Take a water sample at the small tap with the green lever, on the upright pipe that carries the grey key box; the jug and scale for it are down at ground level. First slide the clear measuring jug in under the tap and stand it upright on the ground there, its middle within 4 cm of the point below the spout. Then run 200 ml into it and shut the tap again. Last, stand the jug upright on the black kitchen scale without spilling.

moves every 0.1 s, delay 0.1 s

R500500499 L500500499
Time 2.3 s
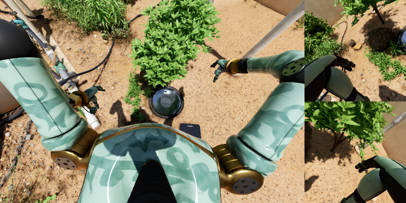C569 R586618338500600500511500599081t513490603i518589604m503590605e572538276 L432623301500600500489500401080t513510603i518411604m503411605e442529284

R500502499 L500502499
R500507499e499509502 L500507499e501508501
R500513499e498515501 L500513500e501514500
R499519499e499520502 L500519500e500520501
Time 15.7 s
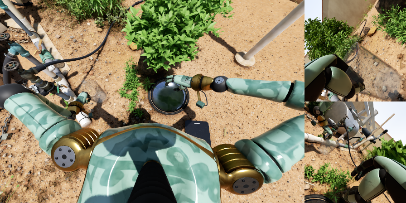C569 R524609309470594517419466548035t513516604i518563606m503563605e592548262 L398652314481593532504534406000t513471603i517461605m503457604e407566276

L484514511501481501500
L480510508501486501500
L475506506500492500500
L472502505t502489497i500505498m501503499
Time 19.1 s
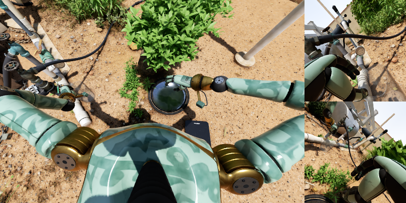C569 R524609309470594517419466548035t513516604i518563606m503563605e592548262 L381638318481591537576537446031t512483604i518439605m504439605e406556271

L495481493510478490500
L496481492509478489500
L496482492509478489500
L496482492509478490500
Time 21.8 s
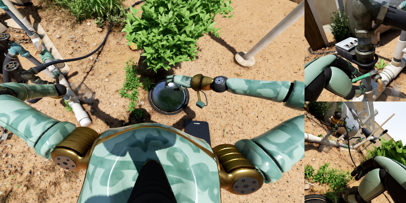C569 R524609309470594517419466548035t513516604i518563606m503563605e592548262 L365634316477582553592500539013t513475604i518449605m504450605e406556271

L501499500500499500500t500497500i500505500m500505500
L506499504500493500500t500496500m500505500
L511499507501486500500i500500499m500505500
L514499510501483500500t500496500m500504500
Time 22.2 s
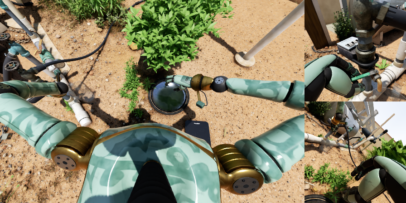C569 R524609309471594517419466548035t513516604i518563606m503563605e592548262 L367634317471582550587500549008t513471604i519446607m504455606e408556274

R500500500 L514498513500483500500t500496500i499505498m500501499
R501500499 L513498516500483500500i499505499m500502499
L511498518501484500500t500496501
L509498519501484500500t500496500
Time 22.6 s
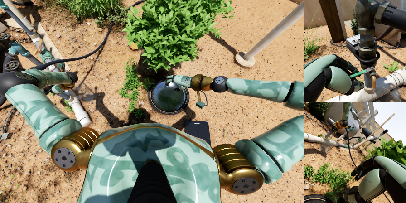C569 R524609309471594517419466548035t513516604i518563606m503563605e593548262 L371634322459582541571501571008t513467605i518441607m503453607e415561284

L507498519501485499500
L505498513500491499500t500494497i500515496m500505497
L503498506500497500500t501486493i500523494m501508496
L502497503t503478487i499529490m501511494
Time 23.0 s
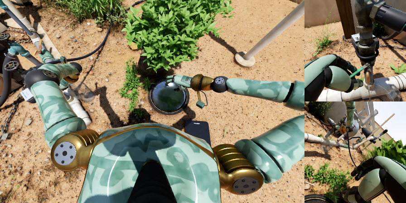C569 R524609309471594517419466548035t513516604i518563606m503563605e593548262 L372634326454582533559500581000t513460602i517440607m503456605e420566289

L501497502t503480488i499529489
L501496502t501487492
Li503521492m500504498
Lt501488493i499522491
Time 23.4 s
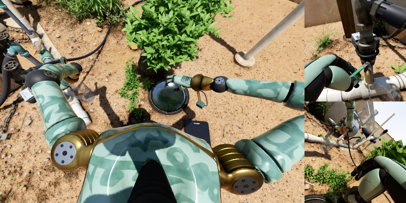C569 R524609309471594517419466548035t513516604i518563606m503563605e593548262 L373635326454582533558500581000t515453599i520447606m504463601e420566289

L501492504i497521491
Li494519492
L501490505
hold
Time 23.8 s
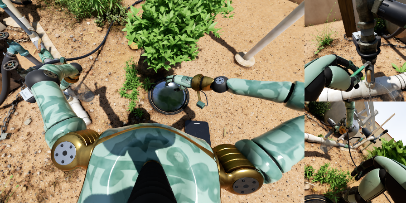C570 R522609307471594517419466548035t513516604i518563606m503563605e591549259 L371637324454583533558499582000t515453599i523449605m504464601e418567287

hold
hold
hold
hold
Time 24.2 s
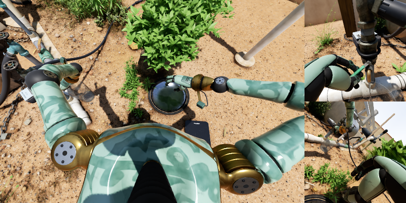C570 R522609307471594517419466548035t513516604i518563606m503563605e591549259 L371637324454583533558499582000t515453599i523449605m504464601e418567287

hold
hold
hold
hold
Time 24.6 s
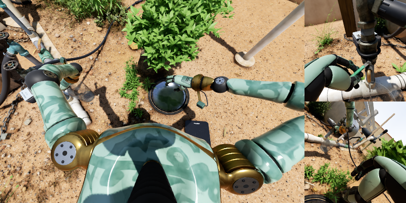C570 R522609307471594517419466548035t513516604i518563606m503563605e591549259 L371637324454583533557499582000t515453599i523449605m504464601e418567287

hold
hold
hold
hold
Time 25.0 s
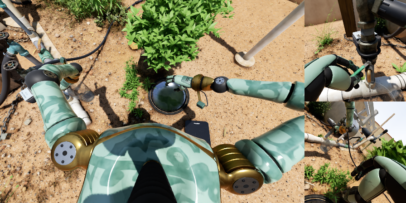C570 R522609307471594517419466548035t513516604i518563606m503563605e591549259 L371637324454583533557499582000t515453599i523449605m504464601e418567287

hold
hold
hold
hold
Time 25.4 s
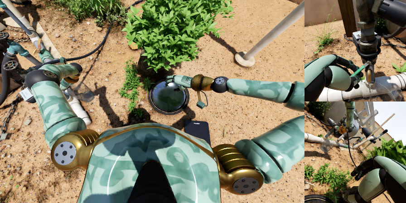C570 R522609307471594517419466548035t513516604i518563606m503563605e591549259 L371637324454583533557499582000t515453599i523449605m504464601e418567287

hold
hold
hold
hold
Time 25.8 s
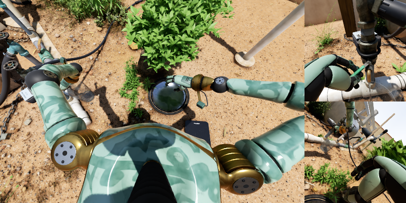C570 R522609307471594517419466548035t513516604i518563606m503563605e591549259 L371637324454583533557499582000t515453599i523449605m504464601e418567287

hold
hold
hold
hold
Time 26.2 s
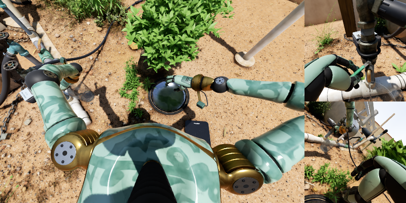C570 R522609307471594517419466548035t513516604i518563606m503563605e591549259 L371637324454583533557499582000t515453599i523449605m504464601e418567287

hold
hold
hold
hold
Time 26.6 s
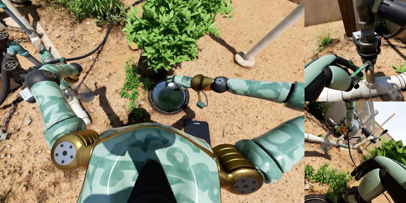C570 R522609307471594517419466548035t513516604i518563606m503563605e591549259 L371637324454583533557499582000t515453599i523449605m504464601e418567287

hold
hold
hold
hold
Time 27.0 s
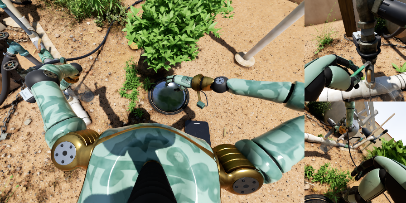C570 R522609307471594517419466548035t513516604i518563606m503563605e591549259 L371637324454583533557499582000t515453599i523449605m504464601e418567287

hold
hold
hold
hold
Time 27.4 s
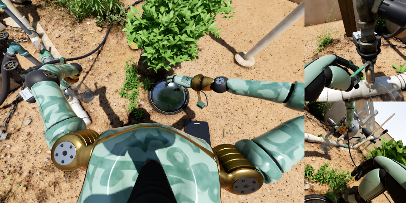C570 R522609307471594517419466548035t513516604i518563606m503563605e591549259 L371637324454583533557499582000t515453599i523449605m504464601e418567287

hold
hold
hold
hold
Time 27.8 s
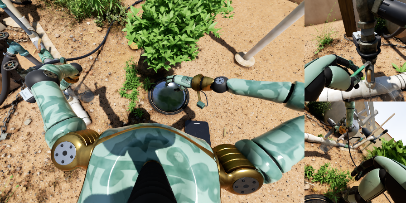C570 R522609307471594517419466548035t513516604i518563606m503563605e591549259 L371637324454583533557499582000t515453599i523449605m504464601e418567287

hold
hold
hold
hold
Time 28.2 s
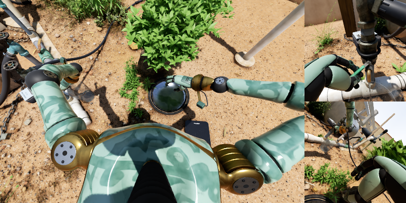C570 R522609307471594517419466548035t513516604i518563606m503563605e591549259 L371637324454583533557499582000t515453599i523449605m504464601e418567287

hold
hold
hold
hold
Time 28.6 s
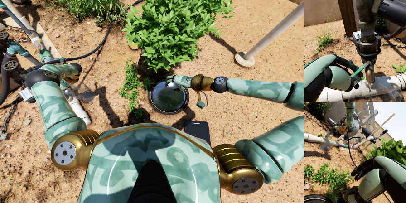C570 R522609307471594517419466548035t513516604i518563606m503563605e591549259 L371637324454583533557499582000t515453599i523449605m504464601e418567287

hold
hold
hold
hold
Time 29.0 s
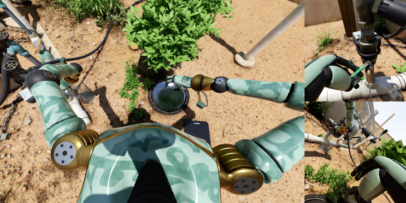C570 R522609307471594517419466548035t513516604i518563606m503563605e591549259 L371637324454583533557499582000t515453599i523449605m504464601e418567287

hold
hold
hold
hold
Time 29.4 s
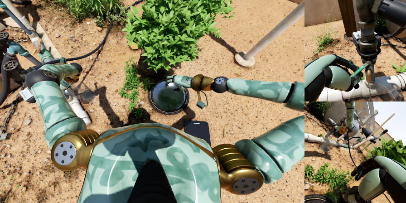C570 R522609307471594517419466548035t513516604i518563606m503563605e591549259 L371637324454583533557499582000t515453599i523449605m504464601e418567287

hold
hold
hold
hold
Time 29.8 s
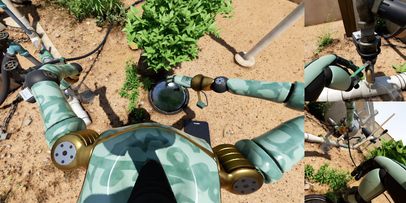C570 R522609307471594517419466548035t513516604i518563606m503563605e591549259 L371637324454583533557499582000t515453599i523449605m504464601e418567287

hold
hold
hold
hold
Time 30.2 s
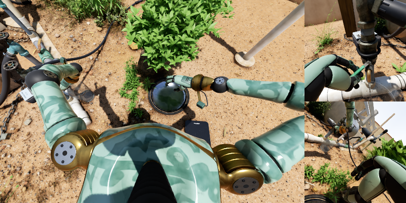C570 R522609307471594517419466548035t513516604i518563606m503563605e591549259 L371637324454583533557499582000t515453599i523449605m504464601e418567287

hold
hold
hold
hold
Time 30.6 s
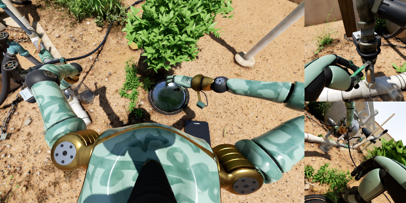C570 R522609307471594517419466548035t513516604i518563606m503563605e591549259 L371637324454583533557499582000t515453599i523449605m504464601e418567287

hold
hold
hold
hold
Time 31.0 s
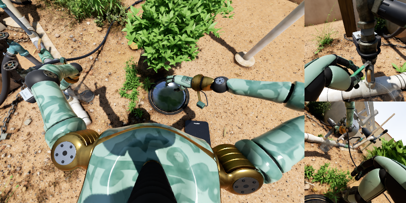C570 R522609307471594517419466548035t513516604i518563606m503563605e591549259 L371637324454583533557499582000t515453599i523449605m504464601e418567287

hold
hold
hold
hold
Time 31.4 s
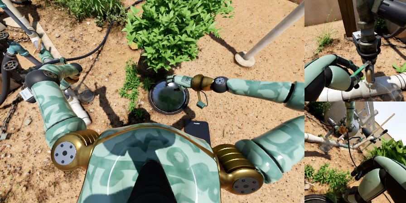C570 R522609307471594517419466548035t513516604i518563606m503563605e591549259 L371637324454583533557499582000t515453599i523449605m504464601e418567287

hold
hold
hold
hold
